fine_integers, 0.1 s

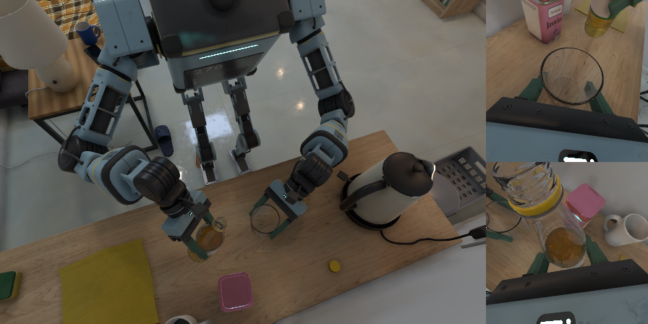R 625 -204 132, 60 29 -74, 67 -69 28, 60. L 609 -49 45, 30 -76 -58, -93 -36 -1, 75. Camera 761 -181 792, -42 17 -89, 34 94 2
62525,-20395,13240,-26533,-12453,-11214,6009,60892,-4856,4484,19818,-13729,10342,7525

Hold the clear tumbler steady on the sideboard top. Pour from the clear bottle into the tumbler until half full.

62938,-18354,13310,-26155,-14545,-10584,5023,60873,-4837,4492,19824,-13732,10357,6542
